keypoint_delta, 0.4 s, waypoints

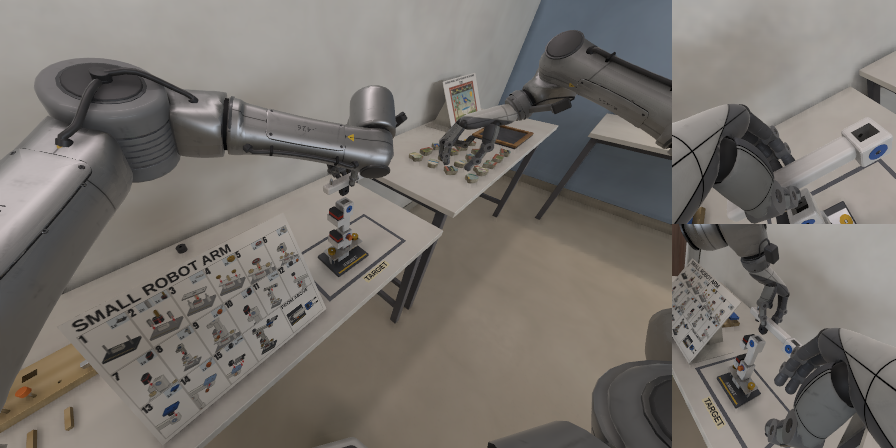R 306 283 556, -23 96 -14, -93 -18 31, 38, tips 14 23 134, 25 78 135, 7 77 136, -11 43 72. L 28 329 557, 13 98 15, 66 3 -75, 20, tips 16 -32 134, 25 -69 135, 6 -68 135, -12 -46 60. Base. Camera 634, 0 66 75, 100 0 0

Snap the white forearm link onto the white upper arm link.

R500500500496499502504501499t500500500m500501500r500500499 L501505497491500512511501491t498473490i498515495m499513495r500500500 B500500500
